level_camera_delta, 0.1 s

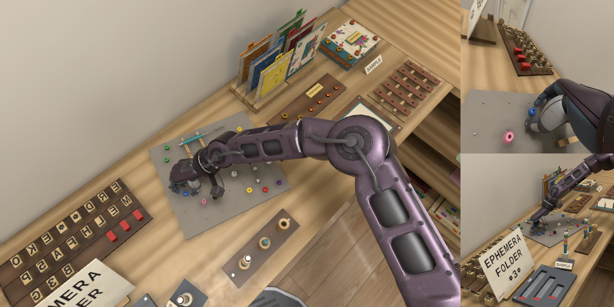R -94 717 236, -2 98 -21, -99 0 13, 16, tips 13 19 105, 13 59 105, 5 37 63, -8 34 55, -18 33 50. Camera 737, 3 90 43, 100 -3 0

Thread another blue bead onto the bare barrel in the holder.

R500502499t500500500i500500500m500500499r500500500l500500500
